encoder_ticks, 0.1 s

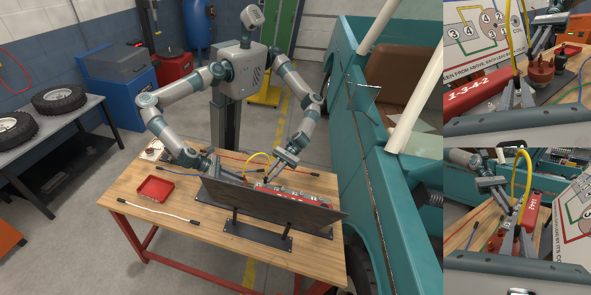R joints 55 87 -72 95 -30 39 -81, 593 -483 166, 57 66 -49, 76 -65 1, 17. L joints 69 -4 -84 64 -74 27 -43, 647 -360 138, 8 -92 -40, -100 -8 0, 17. Torso joints 745. Base. Camera 1030 -921 915, -59 45 -67, 61 80 0
2672,3037,1229,3133,1707,2493,1127,17,2833,2004,1091,2781,1207,2350,1564,17,745,0,0,2048

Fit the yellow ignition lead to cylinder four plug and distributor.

2655,3027,1223,3119,1726,2486,1094,0,2812,1998,1099,2762,1212,2353,1533,0,745,0,0,2048
